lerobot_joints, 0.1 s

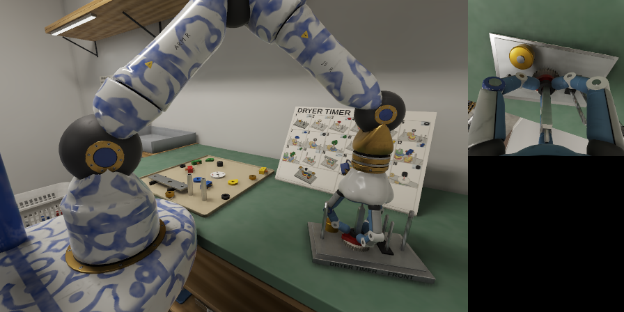R joints 24 38 -34 104 28 47 17, 360 -355 34, 1 -1 -100, 1 -100 1, 23, tips 0 -20 132, 17 9 132, -17 9 132. Torso joints 522. Base. Camera -95 -360 320, 79 54 -29, 57 -82 0
{"j1.pos": 23.7, "j2.pos": 37.6, "j3.pos": -34.5, "j4.pos": 103.7, "j5.pos": 28.3, "j6.pos": 46.8, "j7.pos": 17.1, "grip.pos": 16, "thumb_x.pos": 0.0, "thumb_y.pos": -19.7, "thumb_z.pos": 131.9, "index_x.pos": 16.9, "index_y.pos": 8.8, "index_z.pos": 132.1, "middle_x.pos": -17.0, "middle_y.pos": 8.8, "middle_z.pos": 131.9, "t1.pos": 522.2, "forward.pos": 0.0, "left.pos": 0.0, "turn_left.pos": 0.0}

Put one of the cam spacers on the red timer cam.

{"j1.pos": 23.8, "j2.pos": 37.7, "j3.pos": -34.3, "j4.pos": 103.9, "j5.pos": 28.5, "j6.pos": 46.5, "j7.pos": 16.9, "grip.pos": 15, "thumb_x.pos": 0.0, "thumb_y.pos": -19.2, "thumb_z.pos": 131.6, "index_x.pos": 16.8, "index_y.pos": 8.6, "index_z.pos": 131.8, "middle_x.pos": -17.0, "middle_y.pos": 8.8, "middle_z.pos": 131.9, "t1.pos": 522.2, "forward.pos": 0.1, "left.pos": 0.0, "turn_left.pos": 0.0}
